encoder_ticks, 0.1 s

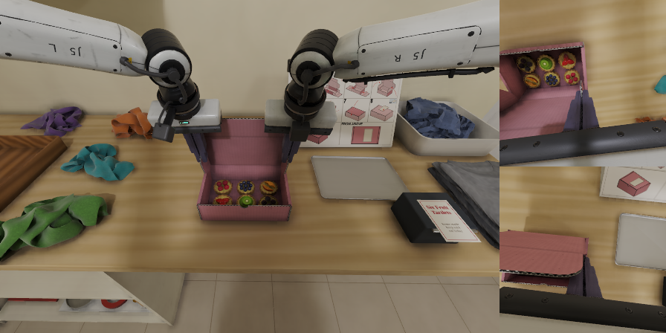R joints 119 21 -118 92 -79 66 69, 549 -91 167, 29 0 -96, -5 -100 -1, 2. L joints 124 24 -126 94 -75 61 65, 549 125 167, 29 0 -96, -4 100 -1, 2. Torso joints 372. Base. Camera 152 1 506, 73 1 -69, 1 -100 0
3399,2284,700,3093,1152,2798,2831,2,3455,2316,620,3122,1196,2744,2784,2,372,0,0,2048

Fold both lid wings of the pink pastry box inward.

3452,2301,618,3309,905,2701,3117,0,3483,2339,572,3332,907,2666,3091,0,371,0,0,2048
